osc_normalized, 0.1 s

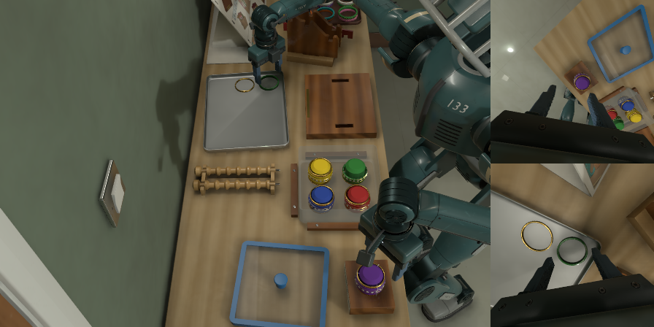R 359 -492 45, 1 0 -100, -96 -29 -1, 72. L 450 309 247, -1 0 -100, 25 -97 0, 60. Base. Camera 816 716 1209, -17 -60 -78, -92 37 -8

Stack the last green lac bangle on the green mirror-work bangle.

[0.000, -0.002, -0.019, 0.014, 0.009, 0.000, -0.31, 0.000, 0.000, 0.000, 0.000, 0.000, 0.000, -0.10, 0.000, 0.000, 0.000]
